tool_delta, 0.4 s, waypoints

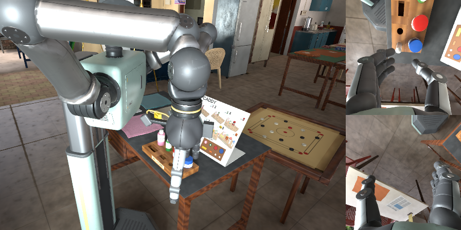R 34 346 412, 0 100 0, 22 0 98, 126, tips 0 -75 145, 23 74 147, 0 74 147, -23 74 147. L 65 578 885, 1 100 0, 79 -1 61, 39, tips 0 29 145, 23 -27 147, 0 -27 147, -23 -27 146. Base. Camera 1565, 2 45 89, 100 -4 0

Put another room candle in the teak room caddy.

R499499501500500500500 L499499500500500500499t500501500i500500500m500500500r500500501 B492508520
